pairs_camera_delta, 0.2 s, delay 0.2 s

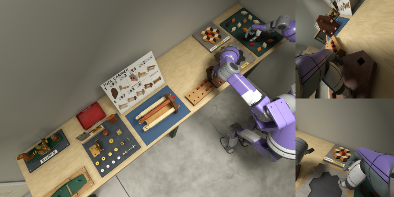R 727 -436 1351, -18 53 83, -59 -73 34, 14, tips 15 26 124, 15 68 126, 6 43 74, -10 40 66. L 538 -184 1461, 21 54 82, 80 -57 17, 53, tips 15 -1 125, 15 -94 126, 6 -44 69, -10 -40 62. Base. Camera 1349, -8 -36 -93

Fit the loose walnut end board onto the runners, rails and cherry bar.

R: position x=+0 y=+0 z=+0 grip=+1 thumb thumb_x=+0 thumb_y=+0 thumb_z=+0 index index_x=+0 index_y=+0 index_z=+0 middle middle_x=+0 middle_y=+0 middle_z=+0 ring ring_x=+0 ring_y=+0 ring_z=+0 | L: position x=-1 y=-4 z=-9 grip=-15 thumb thumb_x=+1 thumb_y=-36 thumb_z=-3 index index_x=+2 index_y=+36 index_z=-2 middle middle_x=+0 middle_y=+0 middle_z=-5 ring ring_x=+0 ring_y=-1 ring_z=-5 | base forward=+0 left=+0 turn_left=+0.0
